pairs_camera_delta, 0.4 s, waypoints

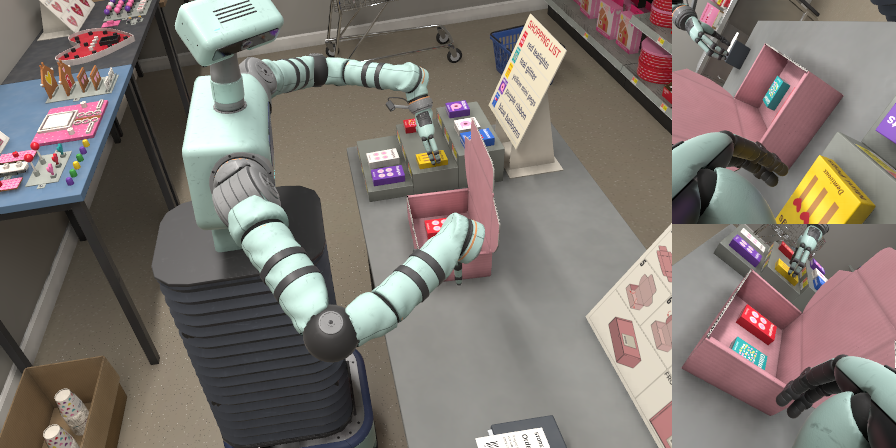R 259 91 1260, 14 75 65, 29 -66 69, 54, tips 12 6 105, 18 72 106, 3 72 106. L 258 -194 1658, 33 71 62, -11 -62 78, 70, tips 13 2 104, 17 -80 105, 4 -80 105. Base. Camera 1832, -12 -77 -63

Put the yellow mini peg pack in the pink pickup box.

R: position x=+0 y=+0 z=+0 grip=+1 thumb thumb_x=+0 thumb_y=+1 thumb_z=+0 index index_x=+0 index_y=+0 index_z=+0 middle middle_x=+0 middle_y=+0 middle_z=+0 | L: position x=+2 y=+14 z=+11 rotation rx=+0.1 ry=+0.0 rz=-0.1 grip=+1 thumb thumb_x=+0 thumb_y=+0 thumb_z=+0 index index_x=+0 index_y=+0 index_z=+0 middle middle_x=+0 middle_y=+0 middle_z=+0 | base forward=+0 left=+0 turn_left=+0.0
